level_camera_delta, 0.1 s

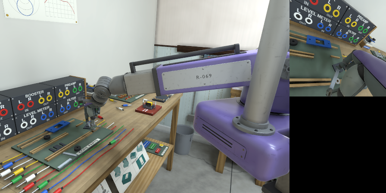R -233 403 771, -7 100 -5, -54 0 84, 29, tips 15 11 123, 15 78 123, 7 32 71, -8 28 66, -17 31 57. Base. Camera 466, 2 32 95, 100 -5 0

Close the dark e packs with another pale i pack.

R516469522500496500485t500510499i501489500m500501499r500501498l500500500 B500500500
